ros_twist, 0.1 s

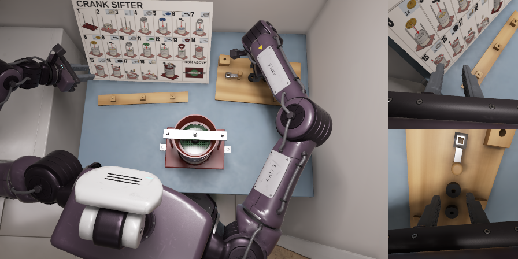R 618 -133 63, 0 0 -100, 88 47 0, 42. L 401 377 126, 52 -36 -78, -57 -82 0, 29. Base. Camera 115 -102 1109, 22 9 -97, 35 -94 0

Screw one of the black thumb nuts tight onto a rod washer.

right_twist: {linear: {x: -0.003, y: 0.002, z: -0.034}, angular: {x: 0.00, y: 0.00, z: 0.00}}
right_gripper: {position: 0.042}
left_twist: {linear: {x: 0.000, y: 0.000, z: 0.000}, angular: {x: 0.00, y: 0.00, z: 0.00}}
left_gripper: {position: 0.029}
cmd_vel: {linear: {x: 0.000, y: 0.000}, angular: {z: 0.00}}
